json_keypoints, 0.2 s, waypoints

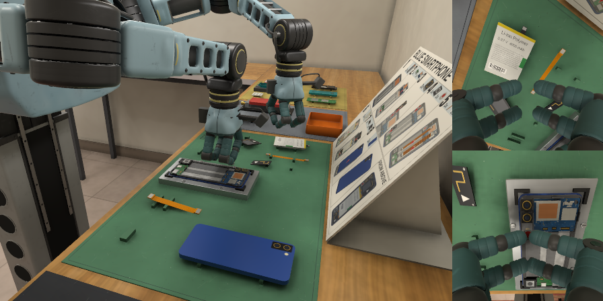R 421 32 28, 0 0 -100, 0 -100 0, 2, tips 19 -9 109, 19 9 110, -19 6 107, -19 -6 107. L 519 199 64, 0 0 -100, 50 -86 0, 12, tips 19 14 109, 19 -14 109, -19 -14 109, -19 14 109. Base. Camera 619 -554 349, -28 86 -42, 95 32 2
{"right": {"points": [420.2, 32.5, 147.5, 420.8, 43.1, 27.5, 420.8, 21.4, 27.6], "thumb": [18.6, -8.6, 109.1], "index": [18.6, 9.4, 109.7], "middle": [-18.6, 5.7, 107.3], "ring": [-18.6, -5.7, 107.0]}, "left": {"points": [519.0, 199.4, 183.7, 527.3, 185.4, 63.7, 511.4, 212.7, 63.6], "thumb": [18.6, 13.9, 109.0], "index": [18.6, -13.9, 109.1], "middle": [-18.6, -14.4, 109.4], "ring": [-18.6, 13.8, 109.1]}, "base": [0.0, 0.0, 0.000]}

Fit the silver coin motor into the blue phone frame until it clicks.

{"right": {"points": [420.6, 32.5, 141.6, 420.6, 42.6, 21.6, 420.5, 22.0, 21.6], "thumb": [18.6, -4.2, 105.4], "index": [18.6, 0.7, 103.6], "middle": [-18.6, 0.9, 103.7], "ring": [-18.6, -0.6, 103.5]}, "left": {"points": [519.4, 199.3, 183.6, 527.3, 185.3, 63.6, 511.2, 213.1, 63.6], "thumb": [18.6, 14.7, 109.6], "index": [18.6, -14.4, 109.4], "middle": [-18.6, -14.3, 109.5], "ring": [-18.6, 13.7, 109.6]}, "base": [0.0, 0.1, 0.000]}
